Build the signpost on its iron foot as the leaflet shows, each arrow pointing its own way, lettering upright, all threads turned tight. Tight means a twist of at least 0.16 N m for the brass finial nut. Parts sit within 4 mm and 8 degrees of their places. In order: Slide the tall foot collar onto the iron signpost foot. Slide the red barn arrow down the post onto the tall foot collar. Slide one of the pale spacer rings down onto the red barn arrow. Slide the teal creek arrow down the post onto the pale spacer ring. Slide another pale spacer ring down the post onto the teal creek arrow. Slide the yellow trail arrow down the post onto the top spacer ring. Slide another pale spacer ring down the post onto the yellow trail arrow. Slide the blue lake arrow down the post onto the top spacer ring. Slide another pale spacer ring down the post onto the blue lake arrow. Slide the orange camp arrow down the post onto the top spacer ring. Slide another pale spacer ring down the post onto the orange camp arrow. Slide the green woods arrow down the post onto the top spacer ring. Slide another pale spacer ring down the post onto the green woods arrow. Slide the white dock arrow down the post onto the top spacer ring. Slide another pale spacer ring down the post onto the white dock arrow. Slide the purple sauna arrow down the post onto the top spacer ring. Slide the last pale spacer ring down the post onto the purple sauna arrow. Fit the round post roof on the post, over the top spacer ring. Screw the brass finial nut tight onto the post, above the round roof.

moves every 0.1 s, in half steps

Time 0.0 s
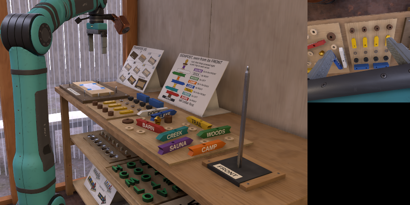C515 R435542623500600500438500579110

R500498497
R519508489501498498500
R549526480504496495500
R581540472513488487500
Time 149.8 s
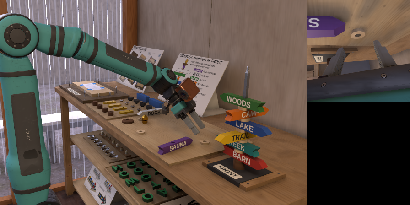C515 R545605535560575471544500590060

hold
R500500500
hold
hold
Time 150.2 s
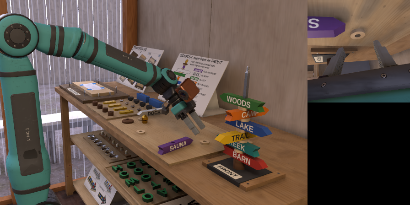C515 R545605535560575471544500590060

R500498498
R500498498
hold
R500498500
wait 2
R511520492
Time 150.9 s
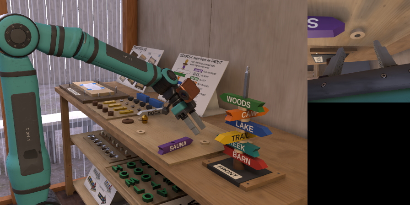C515 R546605535560575471544500590060

R522540486
R529556482
R528550485
R518532488
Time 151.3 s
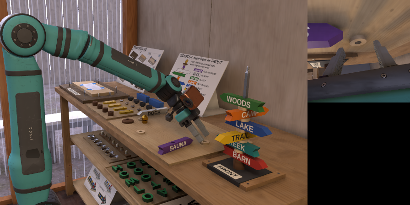C515 R550613533560575471544500590060

R507514495
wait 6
R498496500
hold
hold
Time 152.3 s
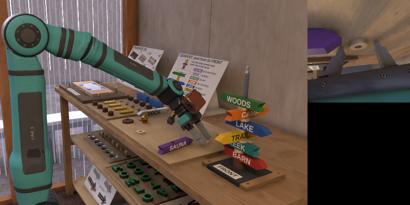C515 R551615532560575471544500590060

R498498498500500500460
R498498498500500500460
R498498498500500500460
R498498500500500500465
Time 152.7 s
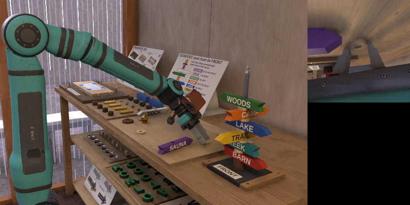C515 R551615532560575471544500590034

hold
hold
R500482498
R504454497
R513416492
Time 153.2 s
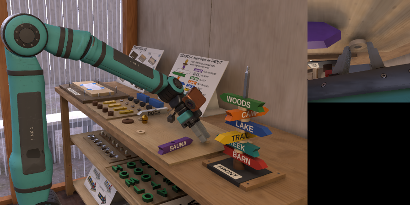C515 R551611532560575471544500590034

R525382483500498500500
R538358475500496500500
R546348465500492500500
R551346454500490498500
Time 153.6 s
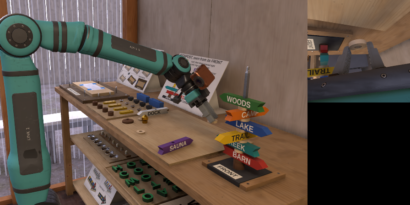C515 R557589528560575473542500591034

R550348445500488498500
R547348436500488498500
R541350428500488498500
R535352420500488498500
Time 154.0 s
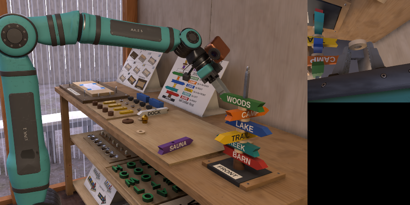C515 R565565518562575477535500594034

R528356413500488498500
R517362405500488498500
R509368395500488498500
R502380386500490498500
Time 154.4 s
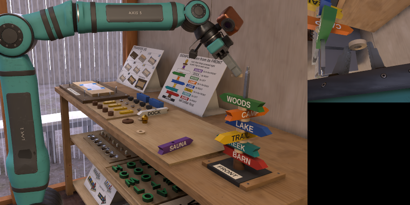C515 R569542502563575482528499596034

R497394376498492498500
R497422378
R498454390
R502480418
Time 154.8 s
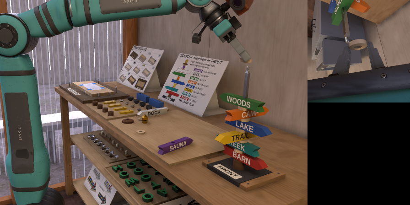C515 R569531484564575484525500597034

R501494452500500500500
hold
hold
hold
hold
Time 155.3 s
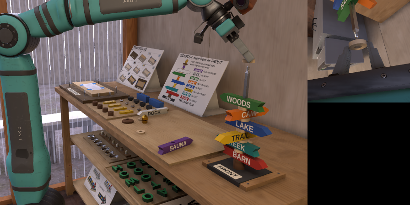C515 R569530478564575484525500597034

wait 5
R496506502
R496516502500500498500
R496526502
R498534500
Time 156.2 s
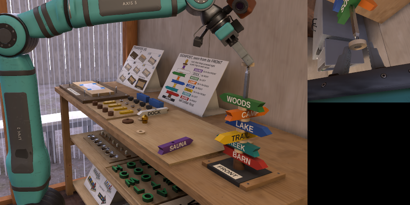C515 R569533479564575484525500597034

R498538500
R498544500
R496552500
R496560500
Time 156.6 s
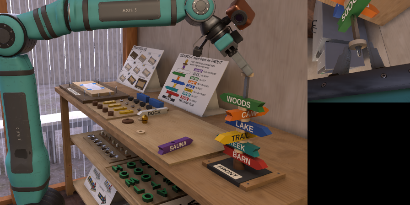C515 R569541479565575484525499597034

R496570500
R496574500
R496568500
R498556500
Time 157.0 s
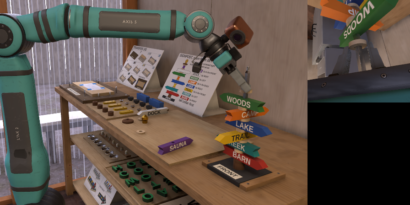C515 R569552479565575484525499597034

R498534500
hold
R496502500
hold
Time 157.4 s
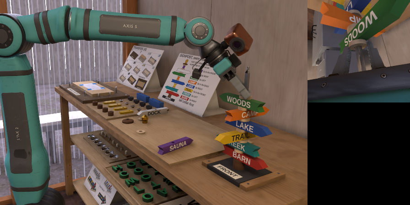C515 R569557479565575484525499597034

hold
R498498502502500500523
hold
hold
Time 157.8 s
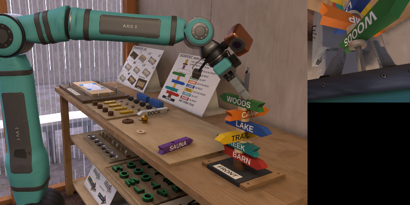C515 R569557479565575484525499597057

R496496500
R482486507
R455470522498500500500
R426458551498498502500
R407458589500496506500
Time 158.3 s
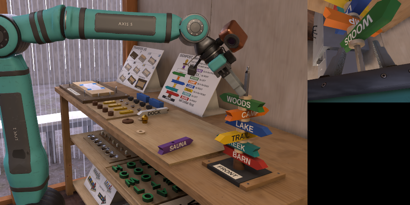C515 R566555480564575484525499597057

R405474621502492512500
R413494643503488518500
R423512653505482528500
R434526658508478537500
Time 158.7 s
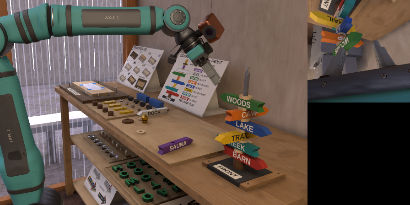C515 R550551503559580488520500598057

R442534659508474541500
R446540660507472546500
R451542659504470546500
R453544659503470547500
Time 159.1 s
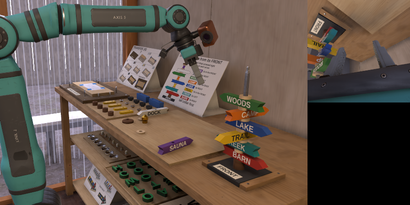C515 R541557529540592498505500600057

R456548659501472546496
R457550656498472546500
R461552655497472547495
R463554654497472547500
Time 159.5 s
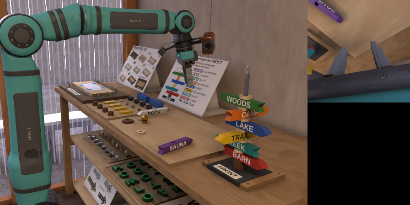C515 R535564551519598501491501600049

R463554653495472545497
R464556651494472544500
R464556651490472546500
R467558649489472545500
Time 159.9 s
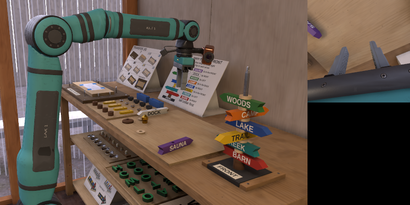C515 R528574579491600497474501596046

R468560646487472546500
R468562645485472543500
R470564645486474540500
R470568645486476537500
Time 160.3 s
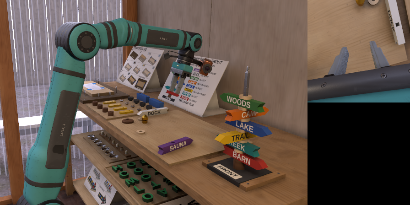C515 R523584603469594485458501591046

R471574642488480531500
R472580635489486522500
R473580616494492516500
R473578587497496508500
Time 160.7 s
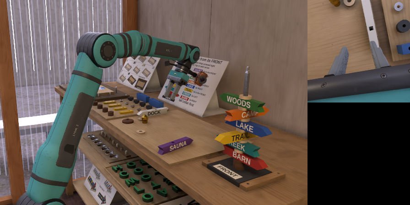C515 R519597625458587475450501586046

R479562553
R487538524
hold
hold
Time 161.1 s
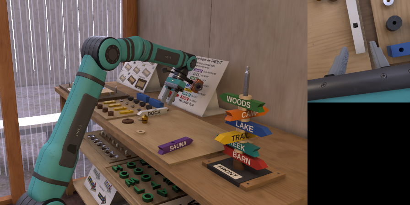C515 R516605632457586474449500586046

hold
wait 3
R501498496
hold
hold
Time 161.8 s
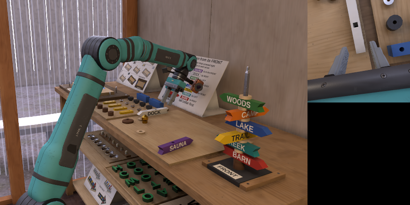C515 R516605632457586474449500586046

hold
hold
R489518492
R478536486502498500500
R473548483
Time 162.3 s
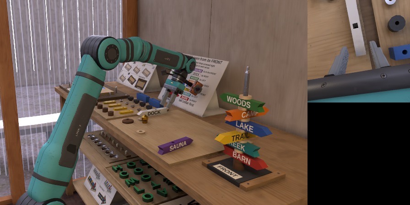C515 R514609631457586474449500586046

R475544483
R484528489
hold
hold
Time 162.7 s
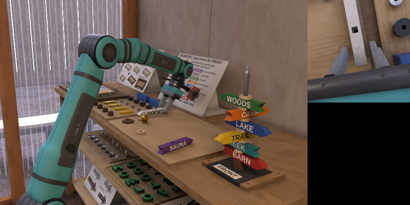C515 R512614630457587475448499586046

hold
R500498498500500500460
R500498498500500500460
R500498498500500500467
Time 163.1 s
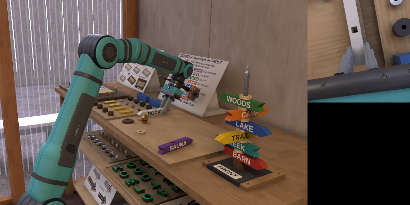C515 R512614630457586475448499586021

hold
R499492496
R502470490
R503440482
R511406461500498498500
